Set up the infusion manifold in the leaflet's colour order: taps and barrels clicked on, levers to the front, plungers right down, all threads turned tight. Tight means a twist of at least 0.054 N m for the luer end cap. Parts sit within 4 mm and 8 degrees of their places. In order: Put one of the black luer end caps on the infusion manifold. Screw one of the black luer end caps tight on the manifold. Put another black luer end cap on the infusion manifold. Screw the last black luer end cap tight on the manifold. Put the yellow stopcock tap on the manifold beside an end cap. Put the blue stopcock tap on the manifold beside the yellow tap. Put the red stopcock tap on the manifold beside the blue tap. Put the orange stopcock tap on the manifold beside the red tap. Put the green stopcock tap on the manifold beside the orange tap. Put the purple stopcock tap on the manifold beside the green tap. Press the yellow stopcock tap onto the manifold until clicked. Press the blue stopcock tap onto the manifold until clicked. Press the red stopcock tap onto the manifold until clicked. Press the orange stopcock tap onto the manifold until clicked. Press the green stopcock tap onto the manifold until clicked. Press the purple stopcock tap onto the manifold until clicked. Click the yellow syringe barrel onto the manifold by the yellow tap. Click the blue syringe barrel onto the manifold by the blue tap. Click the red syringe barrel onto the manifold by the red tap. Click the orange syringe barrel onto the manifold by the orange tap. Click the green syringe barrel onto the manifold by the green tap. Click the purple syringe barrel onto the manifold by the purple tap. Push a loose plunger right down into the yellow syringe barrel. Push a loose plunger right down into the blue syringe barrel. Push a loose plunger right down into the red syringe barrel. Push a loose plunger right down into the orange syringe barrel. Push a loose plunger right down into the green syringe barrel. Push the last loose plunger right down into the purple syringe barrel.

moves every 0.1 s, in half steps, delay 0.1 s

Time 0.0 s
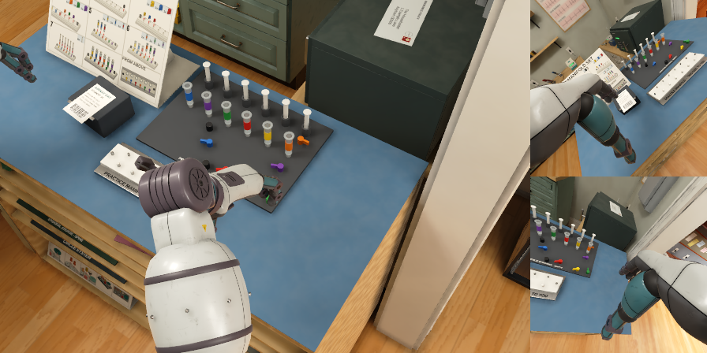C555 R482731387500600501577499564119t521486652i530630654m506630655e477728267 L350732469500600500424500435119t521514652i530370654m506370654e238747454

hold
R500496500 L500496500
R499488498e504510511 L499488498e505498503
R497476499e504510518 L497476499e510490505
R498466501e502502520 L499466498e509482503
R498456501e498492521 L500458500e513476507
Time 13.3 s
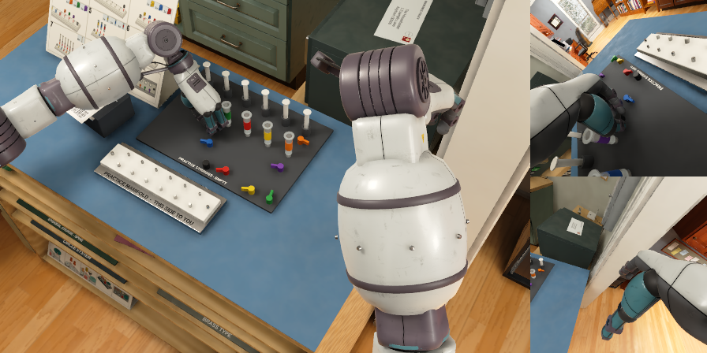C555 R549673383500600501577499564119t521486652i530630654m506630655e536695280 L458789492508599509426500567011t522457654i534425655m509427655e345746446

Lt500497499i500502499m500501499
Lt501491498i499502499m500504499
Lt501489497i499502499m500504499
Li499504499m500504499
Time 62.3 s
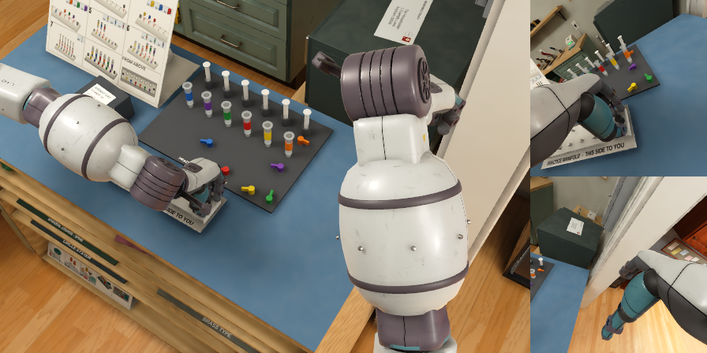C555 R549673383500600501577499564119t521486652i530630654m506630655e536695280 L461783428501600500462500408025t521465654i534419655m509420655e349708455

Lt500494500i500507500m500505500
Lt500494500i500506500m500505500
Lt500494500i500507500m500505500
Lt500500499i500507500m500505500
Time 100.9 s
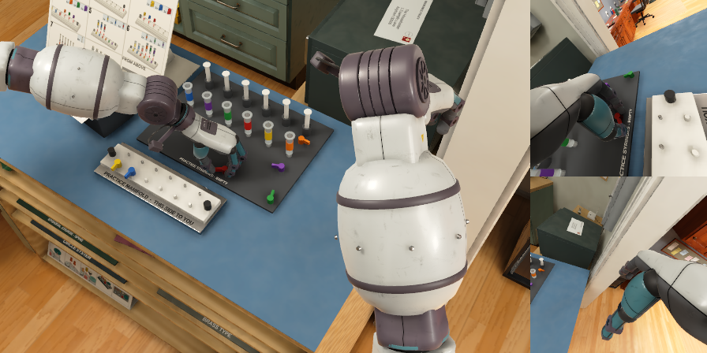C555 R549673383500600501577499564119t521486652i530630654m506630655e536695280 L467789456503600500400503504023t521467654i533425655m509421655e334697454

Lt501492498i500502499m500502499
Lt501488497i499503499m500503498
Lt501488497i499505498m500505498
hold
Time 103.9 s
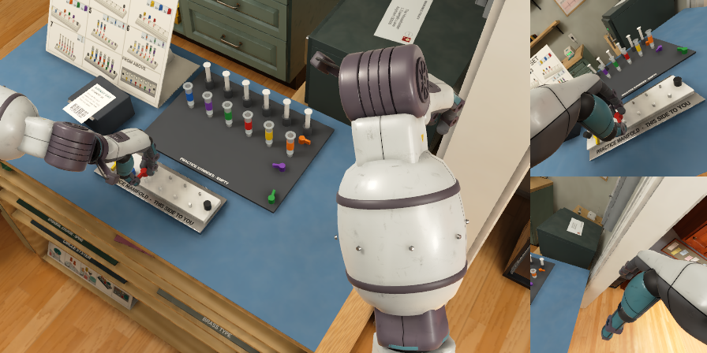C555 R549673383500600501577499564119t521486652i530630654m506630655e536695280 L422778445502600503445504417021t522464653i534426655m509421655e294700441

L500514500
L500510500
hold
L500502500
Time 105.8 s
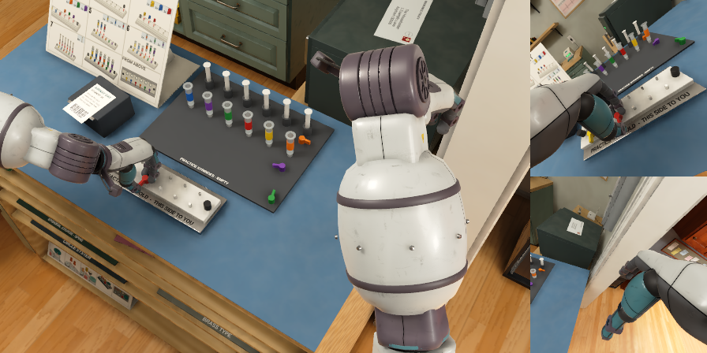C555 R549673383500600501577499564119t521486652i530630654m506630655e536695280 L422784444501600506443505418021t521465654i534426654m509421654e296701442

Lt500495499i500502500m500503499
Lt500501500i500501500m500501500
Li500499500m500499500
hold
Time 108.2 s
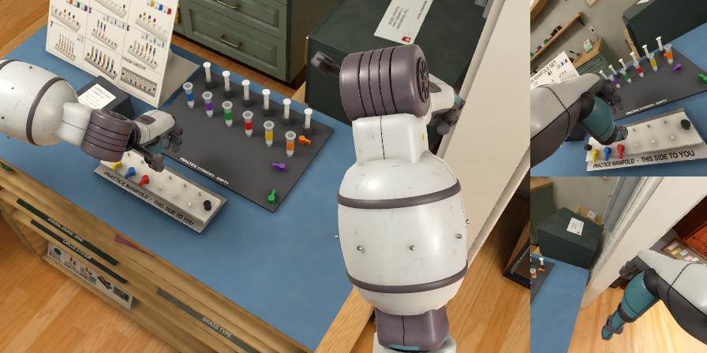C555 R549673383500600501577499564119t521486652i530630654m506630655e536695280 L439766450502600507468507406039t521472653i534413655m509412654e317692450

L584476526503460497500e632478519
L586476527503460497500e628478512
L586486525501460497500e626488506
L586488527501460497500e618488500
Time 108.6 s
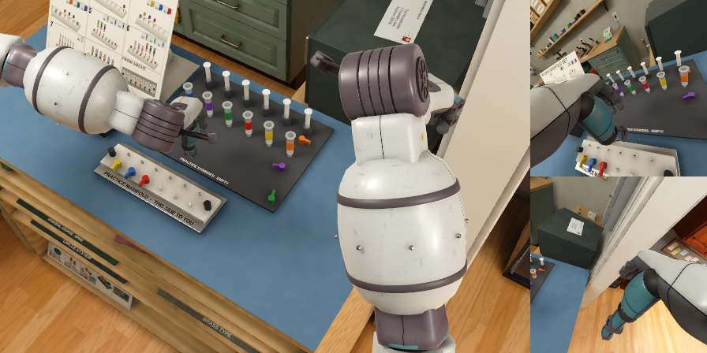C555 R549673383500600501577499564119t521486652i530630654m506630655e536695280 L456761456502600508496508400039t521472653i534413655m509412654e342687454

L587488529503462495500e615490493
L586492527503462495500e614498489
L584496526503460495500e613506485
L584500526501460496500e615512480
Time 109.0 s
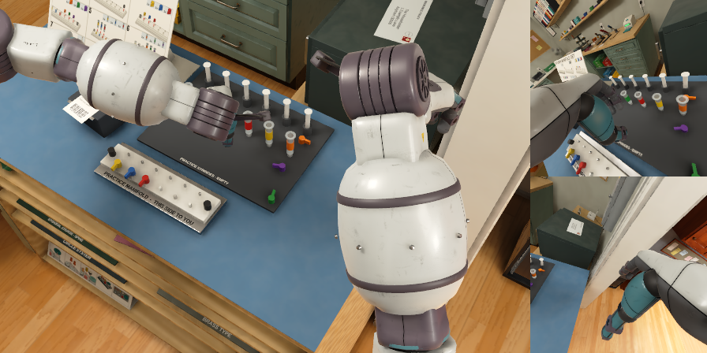C555 R549673383500600501577499564119t521486652i530630654m506630655e536694280 L474758461503600509524508403039t521472653i534413655m509412654e366686453

L587496529503462495500e612510475
L586500527503462495500e610512469
L584504526503462495500e608514464
L584508528503460495500
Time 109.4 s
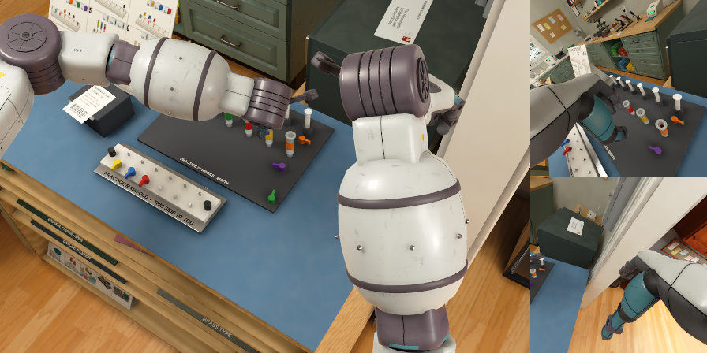C555 R549673383500600501577499564119t521486652i530630654m506630655e536695280 L491758467503599510550507414039t521472653i534413655m509412654e388688449

L584514528503460495500
L586522527502462493500
L584528526502464493500
L577540526503466495500e612540424
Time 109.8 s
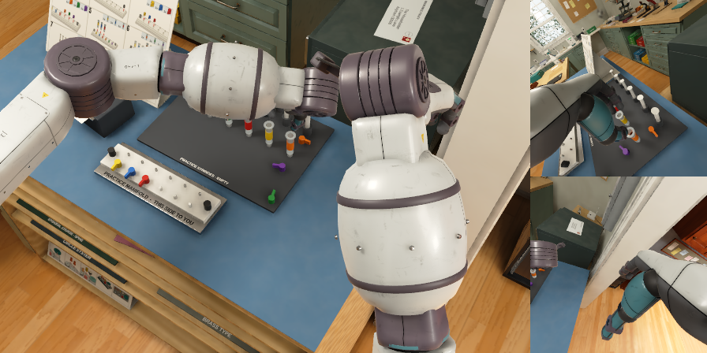C555 R549673383500600501577499564119t521486652i530630654m506630655e536695280 L508761473503599511572505431039t521472653i534413655m509412654e411694439

L565552521503470495500e603542421
L545562515503480497500
L524566509503490497500
L506558506
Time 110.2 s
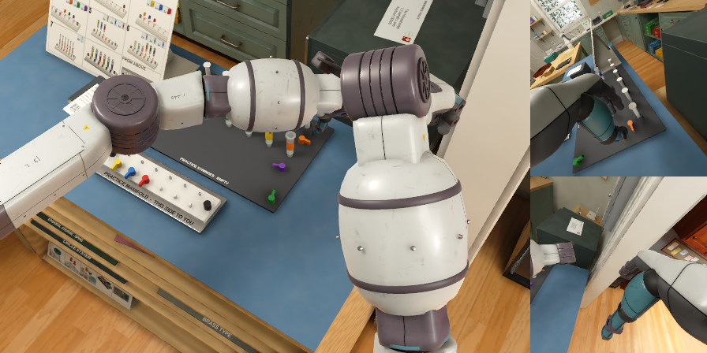C555 R550673383500600501577499564119t521486652i530630654m506630655e536695280 L520772476503599512584504445039t521472653i534413655m509412654e432703423

L499544504
L499528503
L500520500
L502510499500500500500
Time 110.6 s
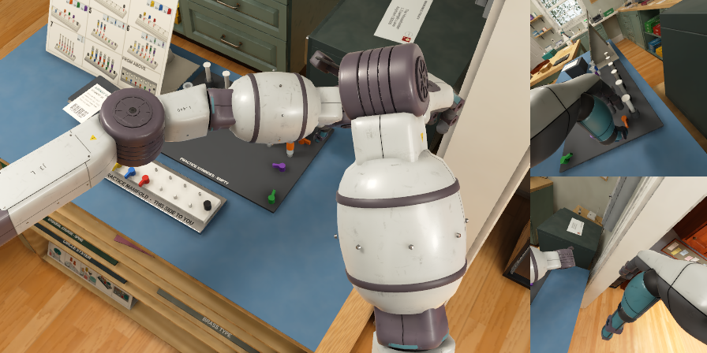C555 R549673383500600501577499564119t521486652i530630654m506630655e536695280 L520780477504599513584504446039t521472653i534413655m509412654e435709421

hold
L500502500
hold
hold
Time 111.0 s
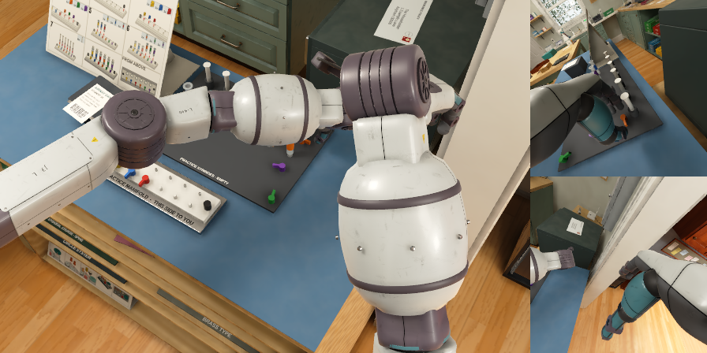C555 R549673383500600501577499564119t521486652i530630654m506630655e536695280 L521781477504599513584504446039t521472653i534413655m509412654e435710420

hold
L499506503500498500500
L495516506
L494528508500496500500
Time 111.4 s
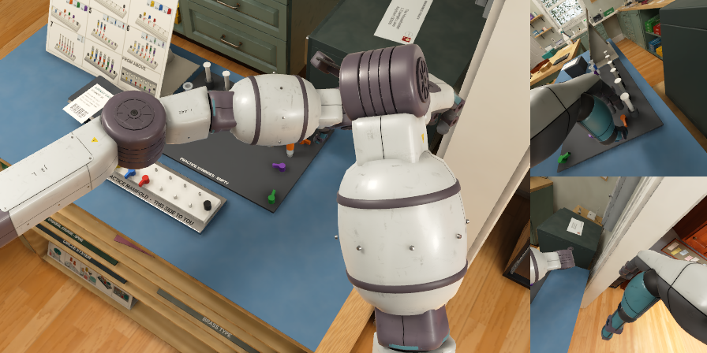C555 R549673383500600501577499564119t521486652i530630654m506630655e536695280 L520782477504599513584504447039t521472653i534413655m509412654e435710420

L495534510
L497530505
L499520503
L500510500
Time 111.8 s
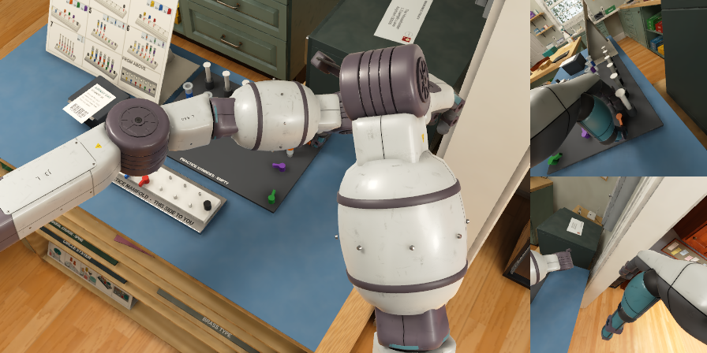C555 R549673383500600501577499564119t521486652i530630654m506630655e536695280 L519788479504599513585504448039t521472653i534413655m509412654e436714419

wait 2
Lt500499500i500502500m500501500
Lt500496500i500505500m500504500
hold
Lt500496500i500505500m500504500
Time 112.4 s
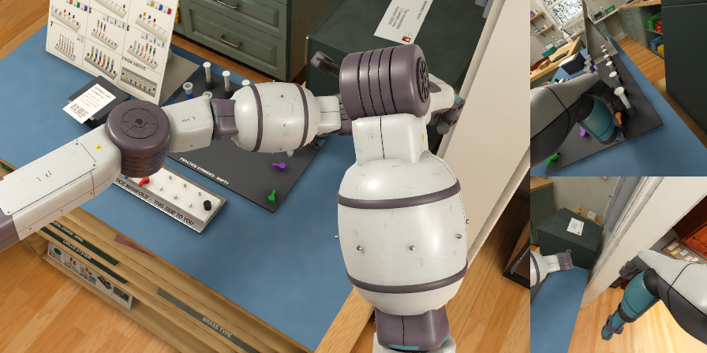C555 R549673383500600501577499564119t521486652i530630654m506630655e536695280 L519789479504599513585504448037t521471653i534415655m509413654e436714419

Lt500497500i500505500m500504500
Lt500497500i500505500m500504500
Lt500497500i500505500m500504500
Lt500497500i500505500m500504500
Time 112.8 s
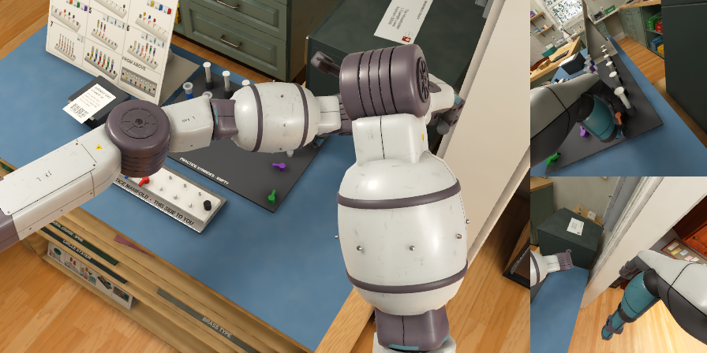C555 R549673383500600501577499564119t521486652i530630654m506630655e536695280 L519789479504599513585504448027t521467653i534421655m509418654e436714419

Lt500502500i499500500m500504500
Lm500504500
Lt500497500i499503499m501500500
Lt501491499i500505499m500500499
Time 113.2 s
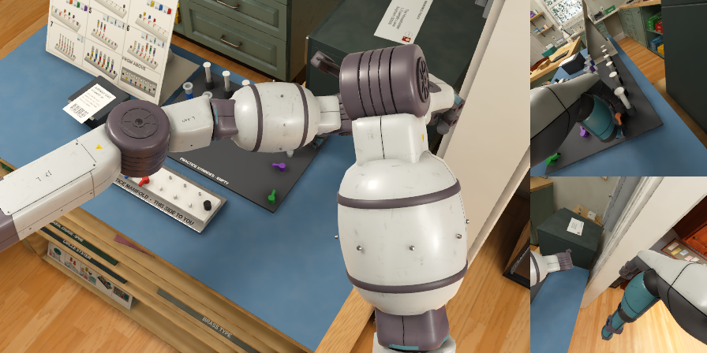C555 R549673383500600501577499564119t521486652i530630654m506630655e536695280 L519789479504599513585504448025t521468653i533422655m509423654e436714419

Lt501492499
Lt501495499i500503500
Lt500496499i499503499
Lt500495499i499504499m500503499
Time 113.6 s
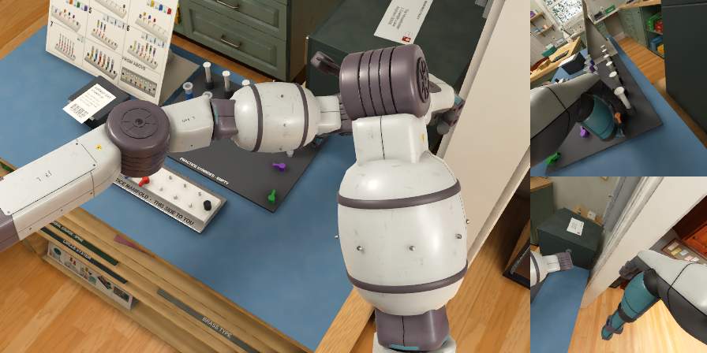C555 R549673383500600501577499564119t521486652i530630654m506630655e536695280 L519789479504599513585504448022t522465653i534424655m509421654e436714419

Lt500494499
Lt501493499
L502498499i499504499
L502490499i499505499
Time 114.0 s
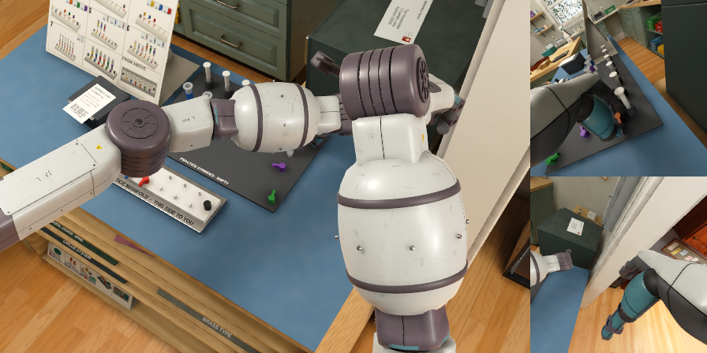C555 R549673383500600501577499564119t521486652i530630654m506630655e536695280 L519789479504599513585504448022t521465653i534424655m509422654e436714419

L500476500m500503499
L496450499e485464519
L491430497500504500500e472448532
L475412489500512500500t501492498
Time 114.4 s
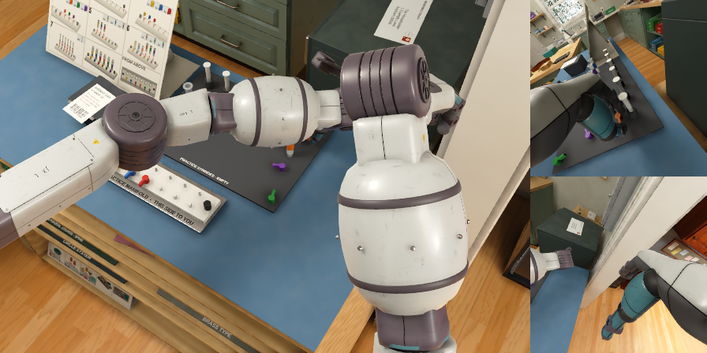C555 R549673383500600501577499564119t521486652i530630654m506630655e536695280 L519782478504599513585504447022t521465653i534425655m509422654e435711420

L457408482499522503500t501491498i499505498m500504499
L438418476497530503500
L428436471495536504500t501491498e388444576
L423454468494538502500e383452569
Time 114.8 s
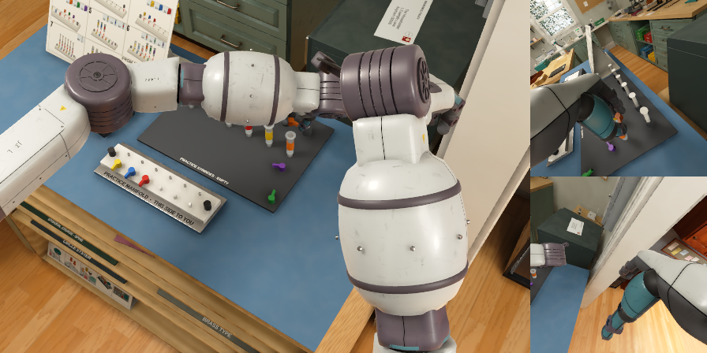C555 R549673383500600501577499564119t521486652i530630654m506630655e536695280 L510765474505599512575504434021t521465653i534425655m509422654e420699434

L423466468496538501500e384458558
L422478466497538503500
L424484465497540503500
L424490465494540502500
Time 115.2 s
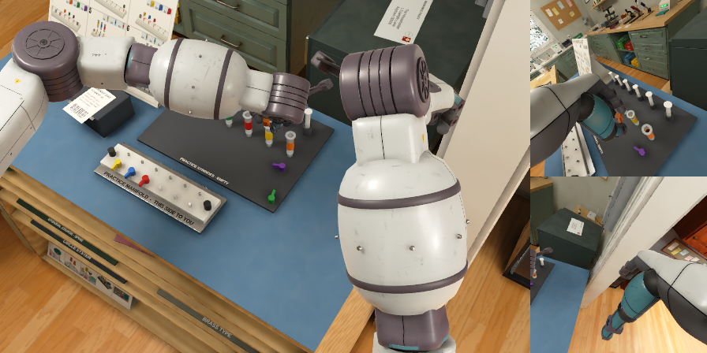C555 R549673383500600501577499564119t521486652i530630654m506630655e536695280 L495759467506599510555505417021t521465653i534425655m509422654e397690446

L423494468496540501500e390484531
L423498468496538501500
L425502467498538501500
L425508467496538501500
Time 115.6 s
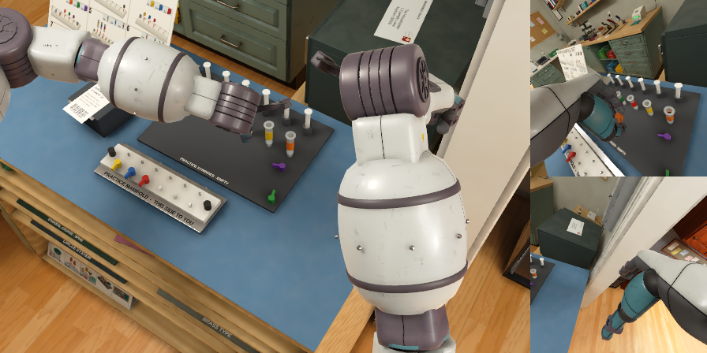C555 R549673383500600501577499564119t521486652i530630654m506630655e536695280 L479758460508599506530503405021t521465653i534425655m509422654e375687452

L425510467498540501500e390502512
L423512470498538501500e387500507
L423514468497538499500e389510502
L423516468497538499500e384514497
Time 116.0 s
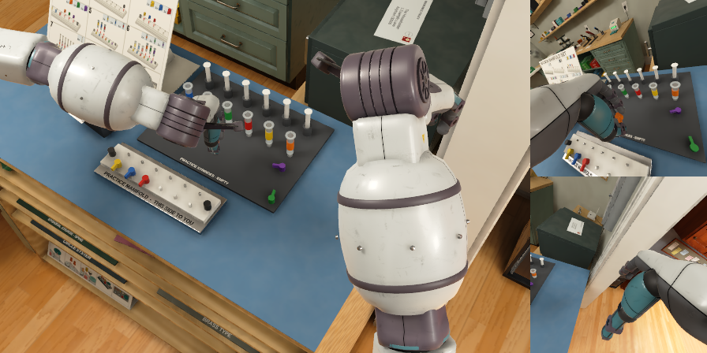C555 R549673383500600501577499564119t521486652i530630654m506630655e536695280 L464759454509600504503503400021t521465653i534425655m509422654e353688455

L422526466497538499500e386524492
L428516471499538498500e378518486
L423530468497540499500e382526479
L423532468499540498500e378526472
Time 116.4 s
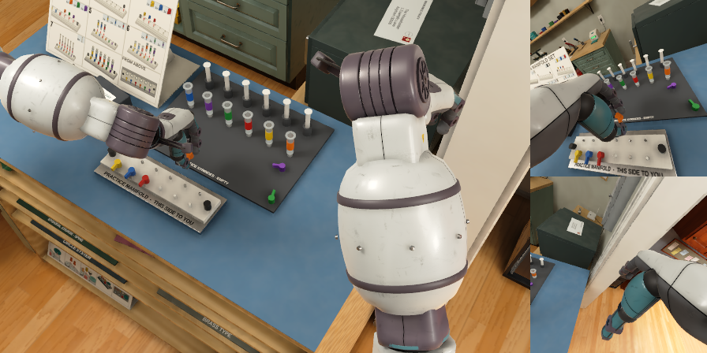C555 R549673383500600501577499564119t521486652i530630654m506630655e536695280 L449764447510599501476503403021t521465653i534425655m509422654e330692453

L425540467499538496500
L433538473499534496500
L440550475497530499500
L461546483499520498500
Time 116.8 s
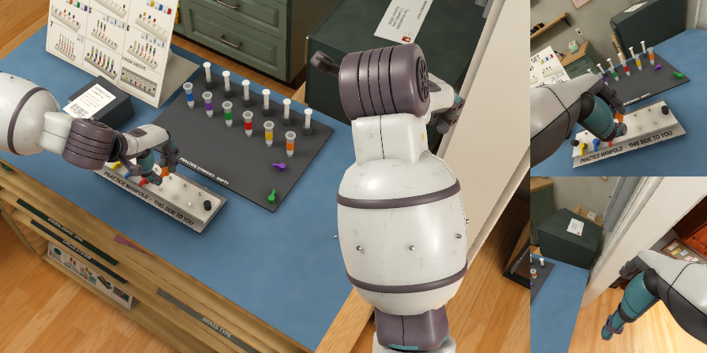C555 R549673383500600501577499564119t521486652i530630654m506630655e536695280 L434772440512599498452504412021t521465653i534425655m509422654e307697447

L481540492499510498500
L493530498
L498520501
L501510502
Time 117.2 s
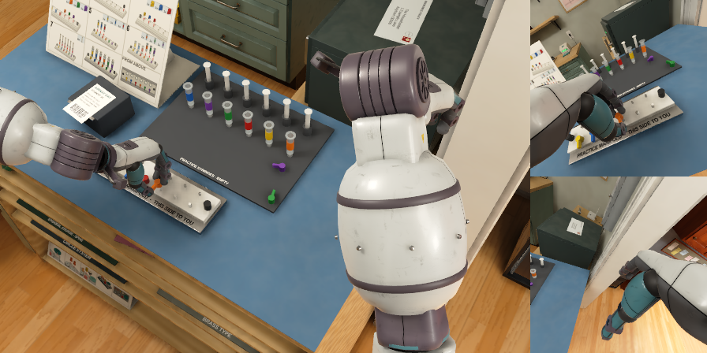C555 R549673383500600501577499564119t521486652i530630654m506630655e536695280 L430779438512599497446504416021t521465653i534425655m509422654e299701444

L500506500
L500504500
hold
hold
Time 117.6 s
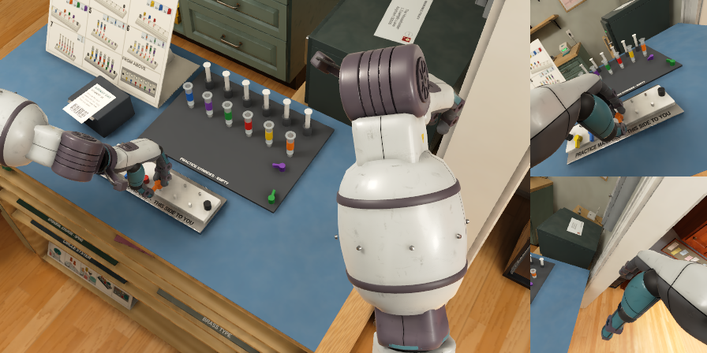C555 R549673383500600501577499564119t521486652i530630654m506630655e536695280 L430780439512599497446504416021t521465653i534425655m509422654e299702444

hold
L500500500501502502500
L503502501501504502500
L503502501503504503500
L503504501503504503500
